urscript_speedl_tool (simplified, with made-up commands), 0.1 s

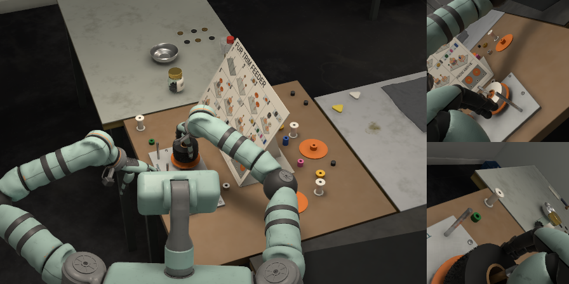R -85 1353 1434, 0 100 1, -43 -1 90, 71, tips 13 -1 105, 18 83 106, 3 82 105. L -201 1296 1209, 0 100 0, -91 0 -41, 81, tips 13 11 103, 18 -89 104, 4 -89 106. Base. Camera 1428, 0 68 73, 100 0 0

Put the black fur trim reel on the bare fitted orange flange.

right: speedl(in_tool([-0.002, 0.002, 0.010, 0.00, 0.00, 0.00]), a=5)
right: rq_move(79)
right: set_thumb([0.000, 0.000, 0.000])
right: set_index([0.000, 0.000, 0.000])
right: set_middle([0.000, 0.000, 0.000])
left: speedl(in_tool([0.000, 0.000, 0.000, 0.00, 0.00, 0.00]), a=5)
left: rq_move(0)
left: set_thumb([0.000, 0.000, 0.000])
left: set_index([0.000, 0.000, 0.000])
left: set_middle([0.000, 0.000, 0.000])
set_base([0.000, 0.000, 0.00])
